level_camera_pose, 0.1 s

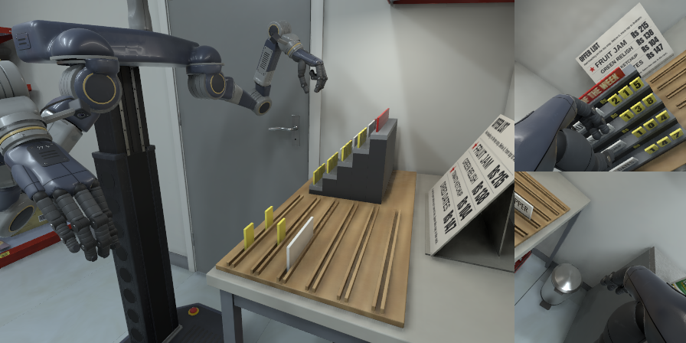R -258 203 383, 0 100 0, 88 0 -47, 96, tips 15 -12 123, 21 106 124, 4 106 125, -13 107 122, -28 104 102. L 188 32 1066, 6 100 -4, -87 7 48, 21, tips 15 -29 125, 23 -65 126, 6 -65 125, -10 -40 66, -22 -39 59. Base. Camera 378, -1 29 96, 100 3 0
R435551346500600500588500453096t500500500i500500500m500500500r500500500l500500500 L547508516506600496413507548021t500500500i500500500m500500500r500500500l500500500 B500500500

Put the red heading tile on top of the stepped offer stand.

done
